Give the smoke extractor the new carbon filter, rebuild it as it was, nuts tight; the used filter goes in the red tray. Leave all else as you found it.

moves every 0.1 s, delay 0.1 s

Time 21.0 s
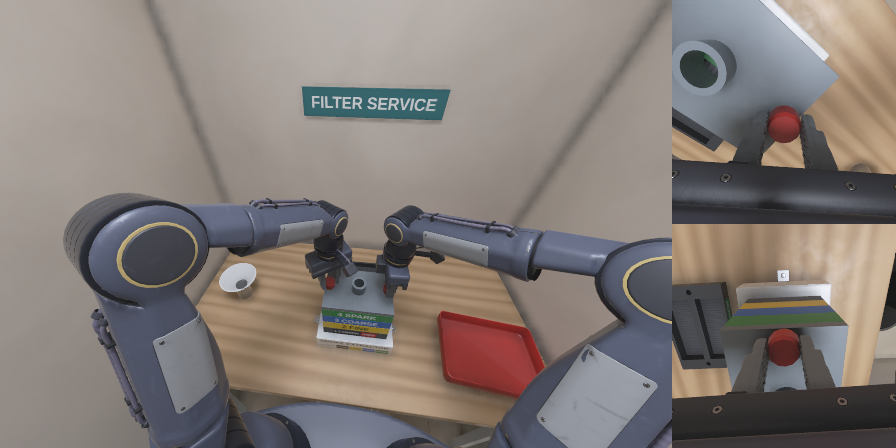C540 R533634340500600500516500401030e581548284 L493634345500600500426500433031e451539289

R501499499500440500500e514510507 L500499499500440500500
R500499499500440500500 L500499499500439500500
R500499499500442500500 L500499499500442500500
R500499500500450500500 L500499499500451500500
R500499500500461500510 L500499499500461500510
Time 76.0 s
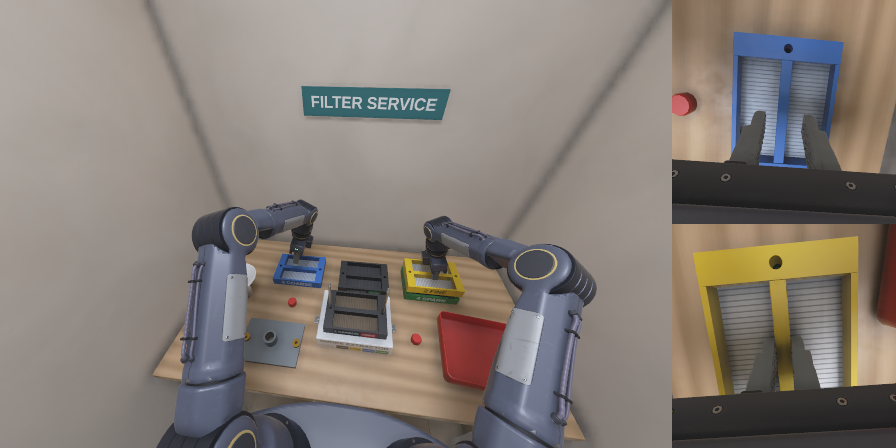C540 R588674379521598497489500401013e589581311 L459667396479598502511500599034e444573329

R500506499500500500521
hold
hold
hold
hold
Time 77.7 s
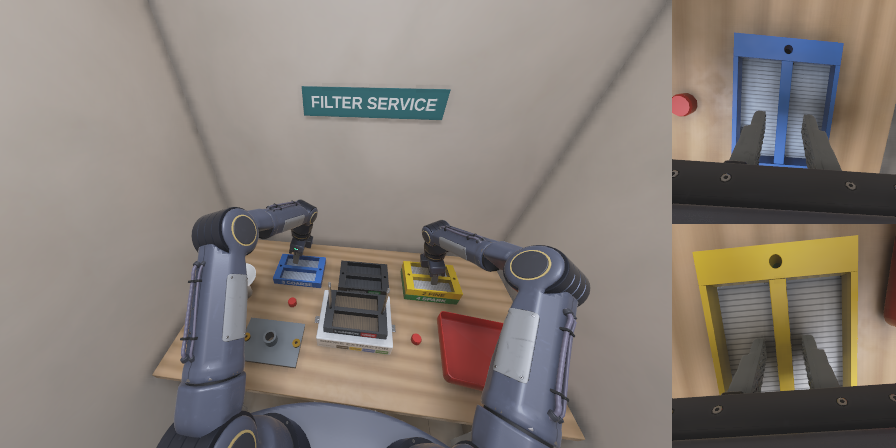C540 R588674379521598497489500401034e589581311 L458668396479598503511500599034e444574330

R499465499 L498527499
R497459498 L498528499
R486457493 L499526499
R474459486 L500520499
R468463482 L499511499
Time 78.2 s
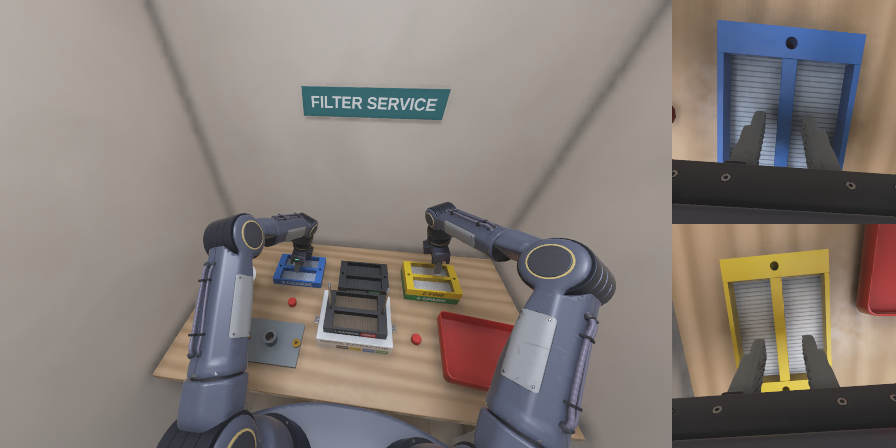C540 R582654376521598498489500401034e587570305 L458682396479598502511500599034e445581334

R466465482e492480488 L499507499500500499473
R464469481
R464472480 L500501499500500500500
R462474480
R461476480 L500499499
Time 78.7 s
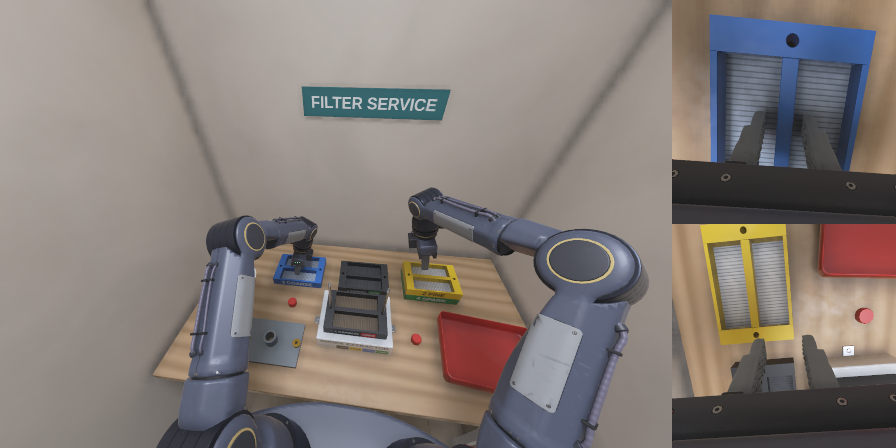C540 R563638366521598498489500401034e581559298 L458685396479598502511500599020e445583335

R460477479
R460479479
R460480478
R460483478
R458484478
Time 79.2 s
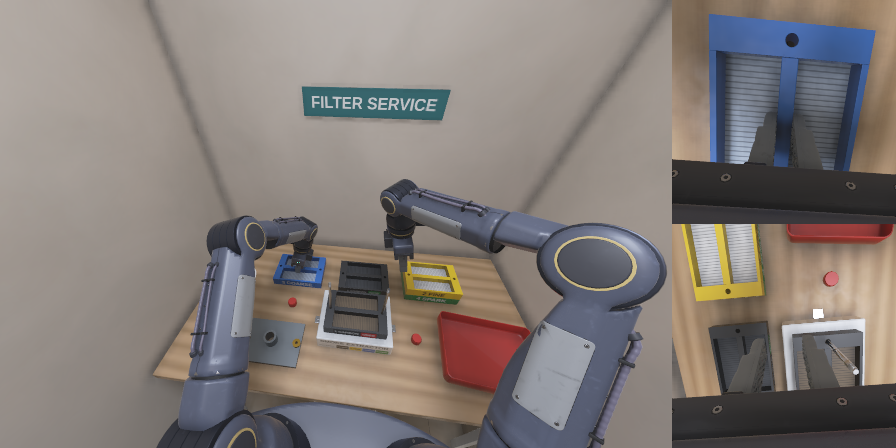C540 R541627355521598498489500401034e574552294 L458685396479598502511500599013e445583335

R459487478
R457491477
R458496478
R464503480e486502507
R473511485
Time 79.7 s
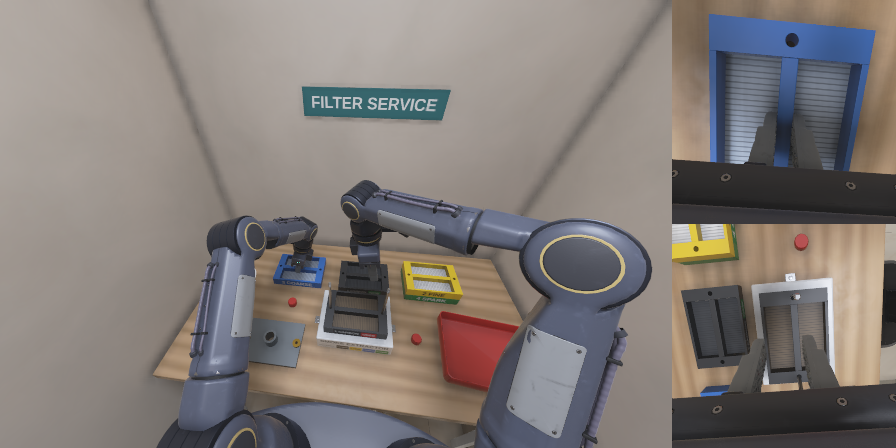C540 R519623344521598497489500401034e565550295 L458685396479598502511500599013e446583335

R486521492
R495530496
R500539499
R501545499
R501548499
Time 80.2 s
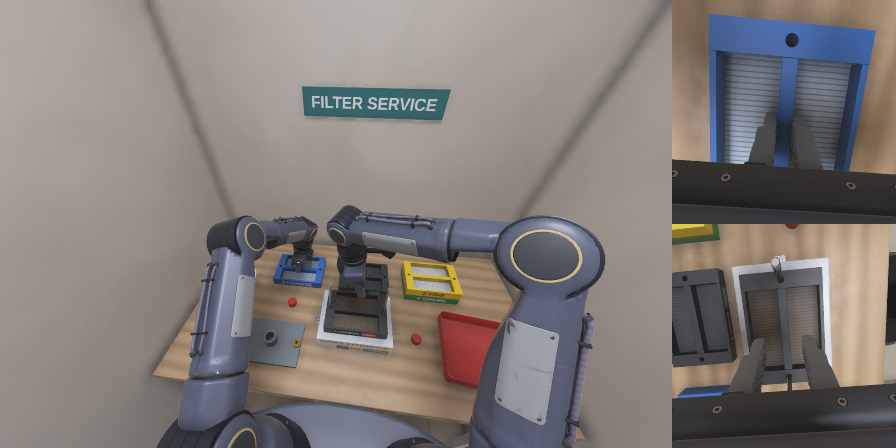C540 R515641342521598497489500401034e562554301 L458685396479598502511500599013e446583335

R501548499
R501546499
R500542499
R500533499e497517515
R500522499
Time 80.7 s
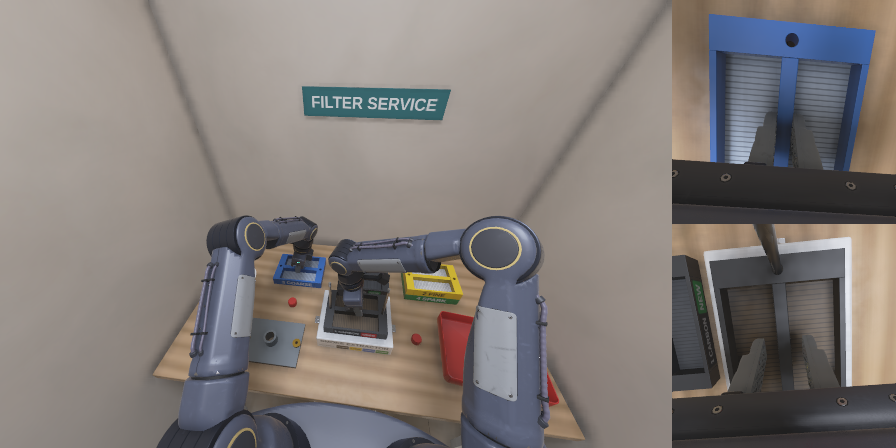C540 R516665342521598497489499401034e559563310 L458684396479598502511500599013e446582334

R500513499
R500507499
R500502499
hold
R501499499500500500473
hold
R500500499
